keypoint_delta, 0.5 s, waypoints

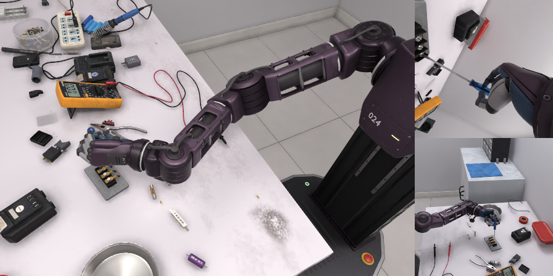R -214 524 418, -61 10 78, -79 -8 -61, 3, tips 15 28 90, 15 49 91, 6 37 53, -8 35 48, -17 31 47. Camera 1437, 5 77 63, 100 -7 0

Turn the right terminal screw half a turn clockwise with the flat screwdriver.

R500492502496500497504500503t501509496i501492496m500500500r500500500l501500500
